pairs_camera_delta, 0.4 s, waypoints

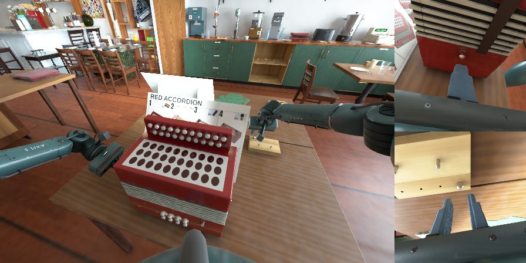R 295 2 737, 10 38 92, -98 -11 15, 26. L -230 146 519, 83 54 11, -29 59 -75, 0. Base. Head -1 38. Camera 520, 0 -79 -62

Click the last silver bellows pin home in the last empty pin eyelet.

R: position x=-5 y=+22 z=+14 rotation rx=-0.1 ry=-0.3 rz=+0.3 grip=-4 | L: position x=+0 y=+0 z=+0 | base forward=+0 left=+0 turn_left=+0.0
